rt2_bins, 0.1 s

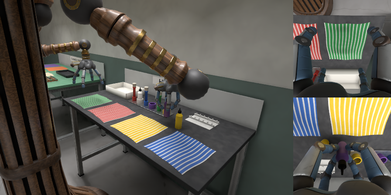R 600 -203 112, 0 0 -100, 71 70 1, 34, tips 0 -27 178, 27 0 178, 0 27 178, -27 -1 179. L 420 451 169, 0 0 -100, -71 71 0, 195, tips 0 110 179, 110 0 179, 0 -110 179, -110 0 179. Base. Camera -211 -835 529, 67 67 -33, 71 -70 2

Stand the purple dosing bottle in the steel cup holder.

0 128 136 138 128 128 128 230 128 128 128 128 128 128 128 128 128 128 128 128 128 128 128 128 128 128 0 128 128 128 128 128 128 128 128 128 128 128 128 128 128 128
